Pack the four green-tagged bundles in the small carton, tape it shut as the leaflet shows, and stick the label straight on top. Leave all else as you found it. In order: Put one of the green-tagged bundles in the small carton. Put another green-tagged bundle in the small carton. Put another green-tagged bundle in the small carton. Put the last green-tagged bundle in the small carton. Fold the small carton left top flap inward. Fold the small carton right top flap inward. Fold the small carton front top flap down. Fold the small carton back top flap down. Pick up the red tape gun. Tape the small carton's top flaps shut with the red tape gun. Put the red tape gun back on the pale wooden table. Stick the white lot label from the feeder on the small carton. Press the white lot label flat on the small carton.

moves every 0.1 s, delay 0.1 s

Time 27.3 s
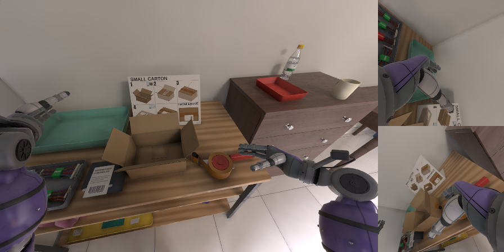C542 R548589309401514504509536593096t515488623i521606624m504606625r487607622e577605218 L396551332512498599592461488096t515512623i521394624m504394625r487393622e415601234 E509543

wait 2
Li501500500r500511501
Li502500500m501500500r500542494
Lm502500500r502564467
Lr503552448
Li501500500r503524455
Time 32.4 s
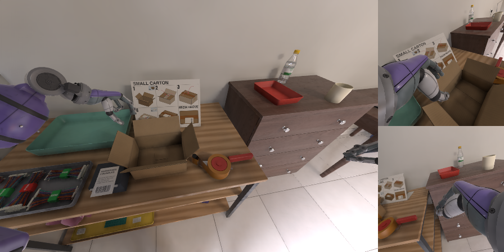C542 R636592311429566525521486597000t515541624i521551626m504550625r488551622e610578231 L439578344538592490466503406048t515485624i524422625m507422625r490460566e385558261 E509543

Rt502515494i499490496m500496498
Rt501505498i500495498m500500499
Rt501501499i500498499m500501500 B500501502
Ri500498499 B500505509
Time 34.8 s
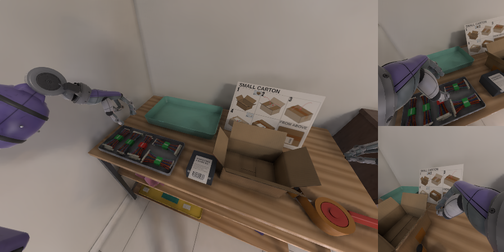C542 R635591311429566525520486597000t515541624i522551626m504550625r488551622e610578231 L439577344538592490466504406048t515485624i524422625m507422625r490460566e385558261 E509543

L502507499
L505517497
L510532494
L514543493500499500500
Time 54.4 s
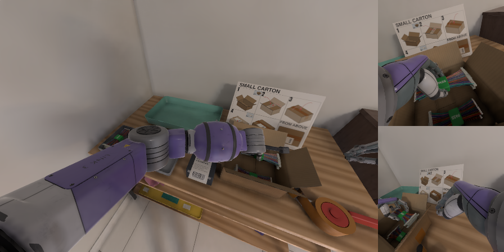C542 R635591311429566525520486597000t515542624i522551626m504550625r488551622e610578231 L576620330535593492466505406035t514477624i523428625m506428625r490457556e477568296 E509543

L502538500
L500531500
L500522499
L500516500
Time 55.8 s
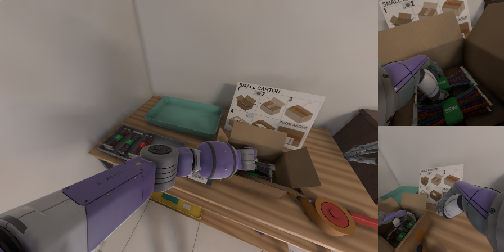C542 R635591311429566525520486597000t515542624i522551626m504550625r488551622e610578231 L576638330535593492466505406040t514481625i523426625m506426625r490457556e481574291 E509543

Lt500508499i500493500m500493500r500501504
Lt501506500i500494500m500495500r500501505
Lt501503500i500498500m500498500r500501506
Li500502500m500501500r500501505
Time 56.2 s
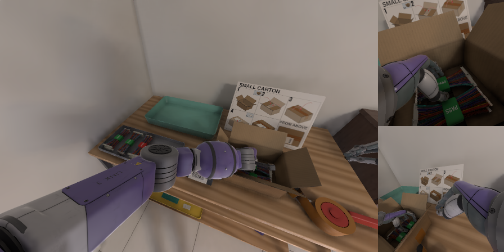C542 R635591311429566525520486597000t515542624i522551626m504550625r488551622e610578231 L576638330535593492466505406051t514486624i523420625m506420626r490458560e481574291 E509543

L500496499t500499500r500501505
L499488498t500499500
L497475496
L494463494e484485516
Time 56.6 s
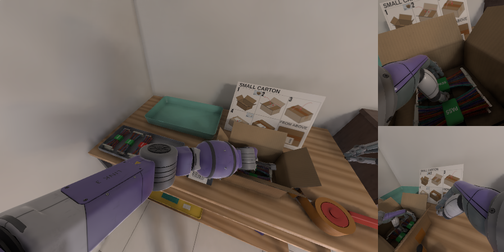C542 R635591311429566525520486597000t515542624i522551626m504550625r488551622e610578231 L576635330535593493466505406049t515485624i523422625m506421626r490460565e478573293 E509543

L489452494e479479520
L485445494i501500500e476477520
L479445496499497500500e475478518
L473452500499492500500e475481515
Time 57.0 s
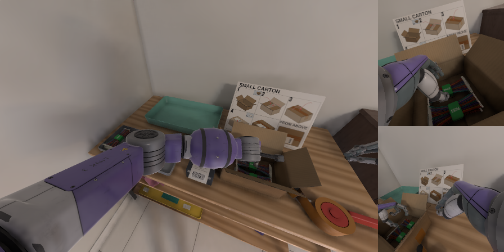C542 R635591311429566525520486597000t515542624i522551626m504550625r488551622e610578231 L571614327536593493467506406049t515485624i524422625m506421626r490460566e469564300 E509543

L464462505499485500500e474487511
L455475510498477500500e474494506
L449483513498471500500e475498503
L447486514498469500500e477500502
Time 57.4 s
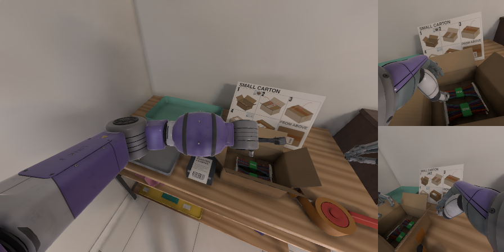C542 R635591311429566525520486597000t515542624i522551626m504550625r488551622e610578231 L555600330537593501492504400049t515485624i524422625m506421626r490460566e457561303 E509543

L447488515498470500500e478501501
L445490515498471500500e477501500
L443494515499474500500e472501499
L441500515499478500500e466502497
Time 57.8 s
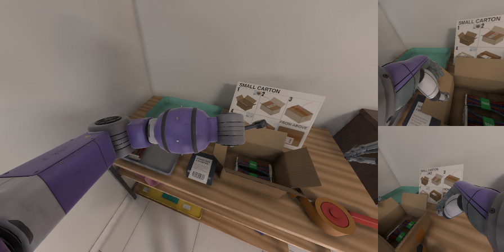C542 R635591311429566525520486597000t515542624i522551626m504550625r488551622e610578231 L532595336535592514533502406049t515485624i524422625m506421626r490460566e447561303 E509543

L440504515499483500500e460502494
L437508516499486500500e453501490
L436510515500488500500e451500486
L437510514500489500500e453499484
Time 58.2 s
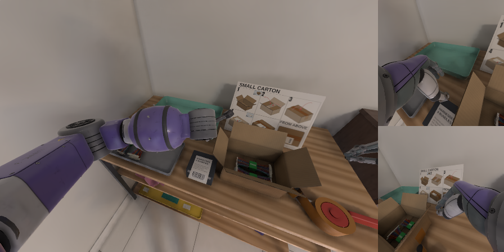C542 R635591311429566525520486597000t515542624i522551626m504550625r488551622e610578231 L507597342532592522554501416049t515485624i524422625m506421626r490460566e428562299 E509543

L436510514500489500500e453498481
L437510515499490500500e456496480
L437510515500489500500e459493478
L437510515500489500500e463492477
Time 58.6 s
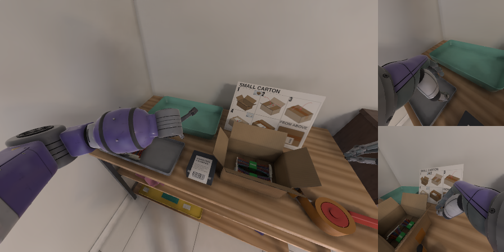C542 R635591311429566525520486597000t515542624i522551626m504550625r488551622e610578231 L480601348529592526566500425049t515485624i524422625m506421626r490460566e410560290 E509543

L437509515500489500500e466491476
L436510514500489500500e469491476
L437510514500489499500e473490478
L436510515500489499500
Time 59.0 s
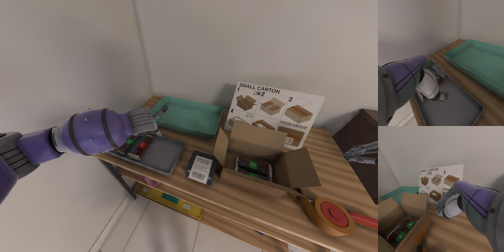C542 R635591311429566525520486597000t515542624i522551626m504550625r488551622e610578231 L453605354525592530577500437049t515485624i524422625m506421626r490460566e397556281 E509543

L436509515500489500500
L437509514500489500500
L438509514500489500500
L436510515500489500500e490492489
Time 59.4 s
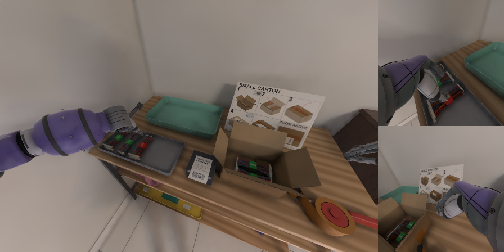C542 R635591311429566525520486597000t515542624i522551626m504550625r488551622e610578231 L426609360520592533586499450049t515485624i524422625m506421626r490460566e390554273 E509543

L438510515500490500500e493493493
L441511514500490500500e496497496
L450518512500492500500
L464527510500494500500
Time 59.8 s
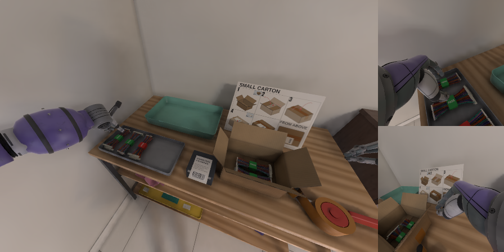C542 R635591311429566525520486597000t515542624i522551626m504550625r488551622e610578231 L401614365516592535593498463049t515485624i524422625m506421626r490460566e388552271 E509543

L480532507500497500500
L491528505
L497518503
L500508500
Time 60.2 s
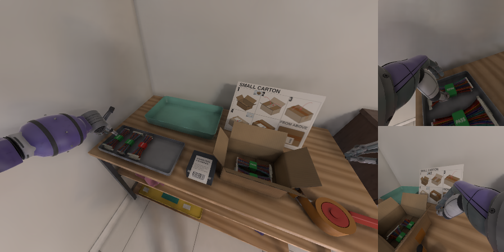C542 R635591311429566525520486597000t515542624i522551626m504550625r488551622e610578231 L393625368515592536594498466049t515485624i524422625m506421626r490460566e391557273 E509543

hold
hold
hold
hold
hold
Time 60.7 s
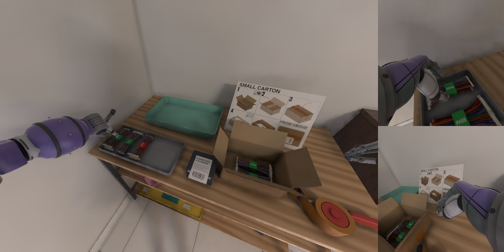C542 R635591311429566525520486597000t515542624i522551626m504550625r488551622e610578231 L393626368515592536594498466049t515485624i524422625m506421626r490460566e391557273 E509543

L501500501
hold
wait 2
L501502500501500501500
L502505501501500503500
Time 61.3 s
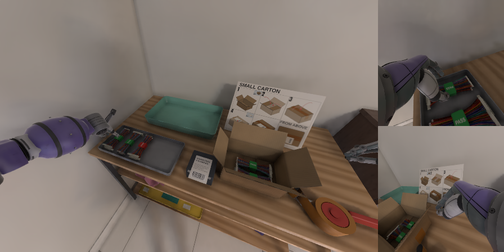C542 R635591311429566525520486597000t515542624i522551626m504550625r488551622e610578231 L393626368515592536594498466049t515485624i524422625m506421626r490460566e391557273 E509543

L503508502502501504500
L504511502502501504500
L505516504501501503500
L505519506
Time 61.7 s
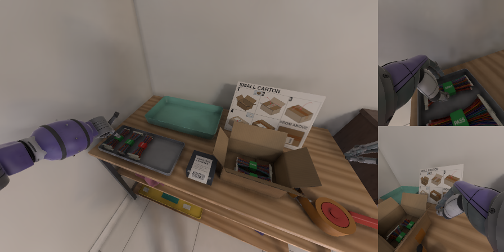C542 R635591311429566525520486597000t515542624i522551626m504550625r488551622e610578231 L394630369510592538594504465049t515485624i524422625m506421626r490460566e394561275 E509543

L503522509501500501500
L502523510
L502516506
hold
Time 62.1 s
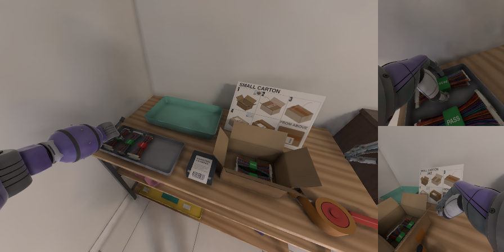C542 R635591311429566525520486597000t515542624i522551626m504550625r488551622e610578231 L395639373509592539594505465049t515485624i524422625m506421626r490460566e400566278 E509543

L500500500
hold
Lt500497500i500503500m501503500
Lt500492500i500509500m501509500
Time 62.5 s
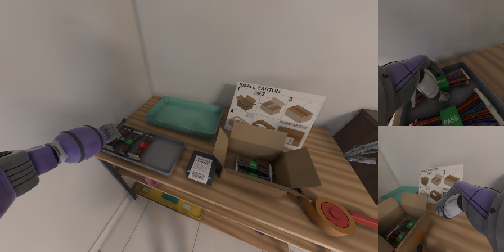C542 R635591311429566525520486597000t515542624i522551626m504550625r488551622e610578231 L396640373509592539594505465048t515485624i524422625m506422626r490460566e400566278 E509543

Lt500488500i500512500m500512500
Lt500489500i500510500m500511500
Lt501493499i499503499m500503498
Lt502475493i498510497m499510495r500500498
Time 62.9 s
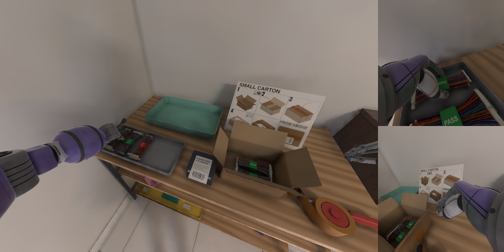C542 R635591311429566525520486597000t515542624i522551626m504550625r488551622e610578231 L395639373509592539594505465037t515481625i525429626m507429627r490460566e400566278 E509543

Lt504460485i497518494m499517492r500500497
Lt505457482i497521493m499521491
L500498500t505456481i497525492m499523490r500500497e500496502
L500491500r500500497
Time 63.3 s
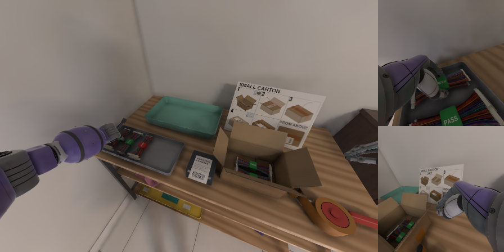C542 R635591311429566525520486597000t515542624i522551626m504550625r488551622e610578231 L396640373509592539594505465035t515478624i523429625m506428625r490459562e400565279 E509543

L501482500m499523491
L504473499r500500497
L510465497499501500500
L525468493499504500500
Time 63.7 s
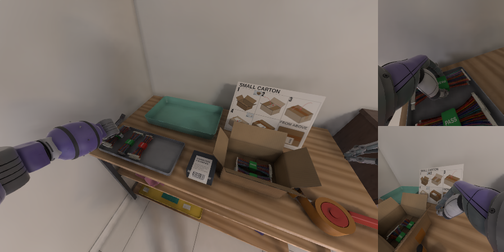C542 R635591311429566525520486597000t515542624i522551626m504550625r488551622e610578231 L398629373509592539593505465034t515478624i523429625m506429625r490459559e396561277 E509543

L542475489499507500500t504457481r500499498
L554479487499508499500e497493501
L559480485499508499500e501495504
L559481485499508499500r500499499e504498506
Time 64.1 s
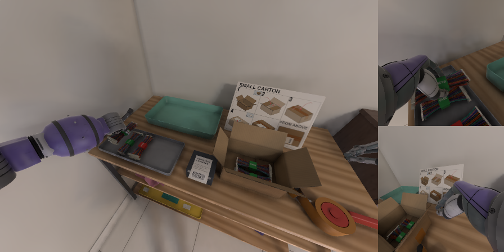C542 R635591311429566525520486597000t515542624i522551626m504550625r488551622e610578231 L418619367513592537589505455034t515478624i523429625m506429625r490458557e394558277 E509543

L560481485499509499500e508500509
L560482485499509499500e511502511
L561481485499509499500e514503514
L560482485499509499500e518504516
